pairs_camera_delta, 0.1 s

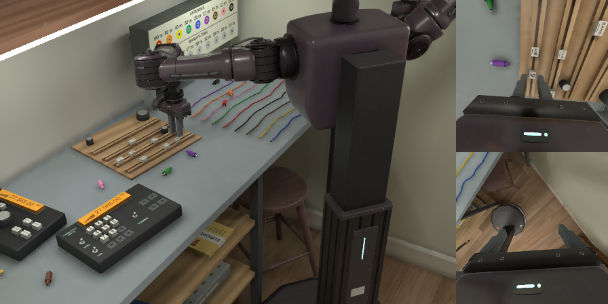R 604 -393 1930, 3 85 53, 95 -18 25, 110. L -178 -71 1962, 3 85 53, -77 -32 55, 23. Base. Camera 1038, -3 -85 -53

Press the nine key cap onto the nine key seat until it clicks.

R: position x=+0 y=+0 z=+0 | L: position x=+0 y=+3 z=+2 rotation rx=+0.0 ry=+0.4 rz=+0.2 | base forward=+0 left=+0 turn_left=+0.0
